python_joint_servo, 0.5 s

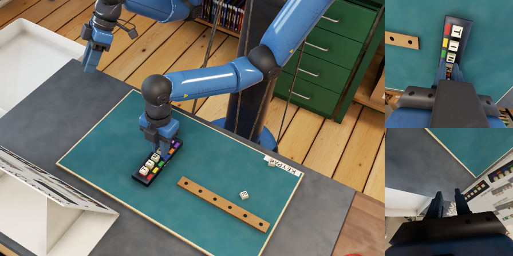R joints 15 -8 134 0 -98 25, 440 -312 169, 46 -12 -88, 59 78 20, 30. L joints -31 23 79 -3 -104 29, 502 -23 54, 0 6 -100, -1 -100 -6, 17. Torso joints 725. Base. Camera 1120 386 1015, -58 -30 -76, -52 85 6
right.servo_j([0.262, -0.133, 2.346, 0.001, -1.711, 0.432])
right.gripper.move(0.030)
left.servo_j([-0.538, 0.393, 1.386, -0.051, -1.809, 0.512])
left.gripper.move(0.017)
torso.move(0.725)
base.move(0.000, 0.000, 0.000)

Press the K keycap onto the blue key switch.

right.servo_j([0.262, -0.133, 2.344, 0.001, -1.709, 0.432])
left.servo_j([-0.538, 0.389, 1.382, -0.051, -1.794, 0.512])
left.gripper.move(0.030)
